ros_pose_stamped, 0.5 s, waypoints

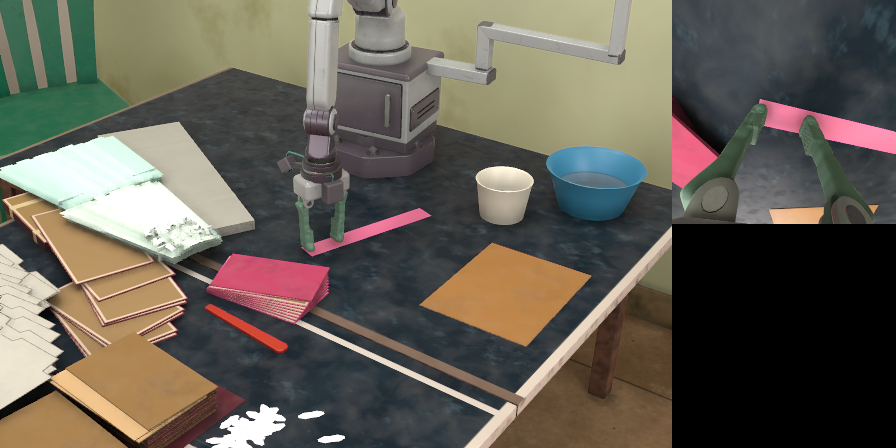R 383 93 529, 0 0 -100, -89 45 0, 43. Camera 1573 822 1333, -75 -44 -49, -50 86 -1
pose: {position: {x: 0.3833, y: 0.0935, z: 0.5295}, orientation: {x: -0.523, y: 0.852, z: -0.001, w: 0.002}}
gripper: {position: 0.0426}

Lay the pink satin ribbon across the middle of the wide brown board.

pose: {position: {x: 0.3833, y: 0.0936, z: 0.5268}, orientation: {x: -0.523, y: 0.852, z: -0.001, w: 0.002}}
